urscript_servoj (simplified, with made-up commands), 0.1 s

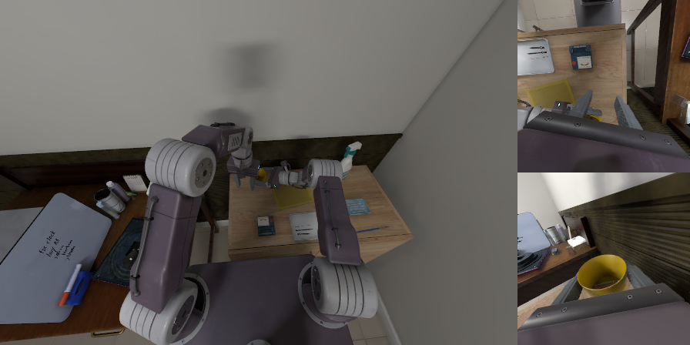R joints 10 77 76 95 66 29, 592 -37 100, 41 85 -32, 90 -43 -1, 82. L joints -24 35 86 0 58 7, 453 11 213, 1 0 -100, 30 95 0, 50. Torso joints 643. Camera 20 -8 802, 65 -5 -76, -9 -100 0
right: servoj([0.1689, 1.3378, 1.3281, 1.6604, 1.1519, 0.5102])
right: rq_move(65)
left: servoj([-0.4229, 0.6134, 1.4945, -0.0011, 1.0188, 0.1142])
left: rq_move(140)
set_torso([0.643])

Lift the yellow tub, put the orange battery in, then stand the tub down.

right: servoj([0.1701, 1.4751, 1.1525, 1.7410, 1.1001, 0.5376])
right: rq_move(74)
left: servoj([-0.4209, 0.5445, 1.6083, 0.0027, 0.9843, 0.1103])
left: rq_move(80)
